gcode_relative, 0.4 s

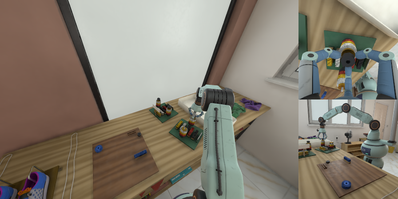R 446 -464 136, -1 0 -100, -100 2 1, 40, tips 0 -29 132, 24 14 132, -23 14 132. Base. Camera 48 172 780, 73 -36 -58, -44 -90 0

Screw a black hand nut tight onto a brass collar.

G91 G1 X0.1 Y0.4 Z0.0 A0.4 B-0.2 C47.2 S39.6
